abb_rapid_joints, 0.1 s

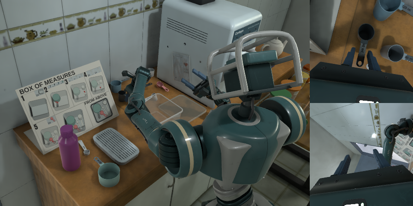R joints 13 3 -3 111 -70 48 6, 480 -70 272, 38 75 55, 43 38 -82, 68. L joints 74 4 -62 38 -141 79 56, 701 142 45, 37 18 -91, 44 -90 0, 36. Torso joints 330. Base. Camera -498 576 956, 72 -35 -59, -40 -92 6
T_ROB_R: MoveAbsJ [13.2,2.8,-2.7,110.7,-69.6,48.2,6.2], vmax, fine, tool0;
T_ROB_R: g_MoveTo 68.3;
T_ROB_L: MoveAbsJ [74.3,4.1,-62.1,37.5,-140.8,78.8,56.3], vmax, fine, tool0;
T_ROB_L: g_MoveTo 36.3;
Set_torso [329.7];
Set_base [0.0,0.0,0.0];

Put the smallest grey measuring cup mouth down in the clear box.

T_ROB_L: MoveAbsJ [74.4,4.1,-62.1,37.4,-140.7,78.8,56.3], vmax, fine, tool0;
T_ROB_L: g_MoveTo 9.4;
Set_base [-0.2,-0.1,0.0];
